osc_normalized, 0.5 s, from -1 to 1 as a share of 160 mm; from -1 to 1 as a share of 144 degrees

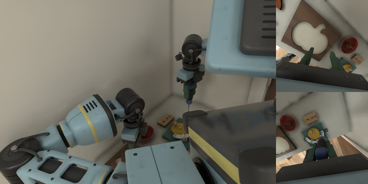R 557 11 192, 1 0 -100, 49 -87 0, 29. L 403 268 117, 9 0 -100, 90 -42 9, 54. Base. Camera -118 282 695, 83 -7 -56, -15 -98 -9

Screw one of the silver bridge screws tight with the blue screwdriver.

[0.003, 0.014, -0.001, 0.004, 0.000, -0.440, 0.99, 0.000, 0.000, 0.000, 0.000, 0.000, 0.000, 0.01, 0.000, 0.000, 0.000]
